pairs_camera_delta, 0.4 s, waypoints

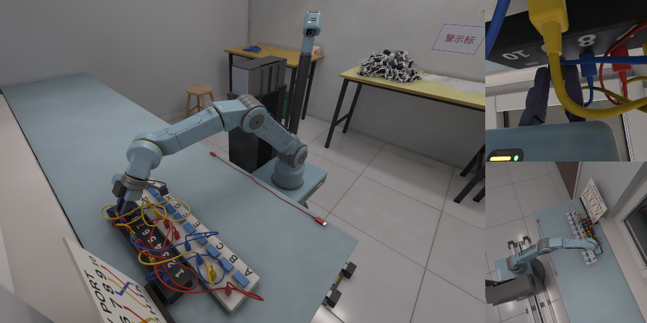R -341 146 623, -42 89 15, 72 43 -55, 19. Base. Camera 555, 2 -80 -60

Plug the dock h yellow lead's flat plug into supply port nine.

position x=+4 y=-6 z=-1 rotation rx=-0.1 ry=+0.0 rz=+0.1 | base forward=+0 left=+0 turn_left=+0.0
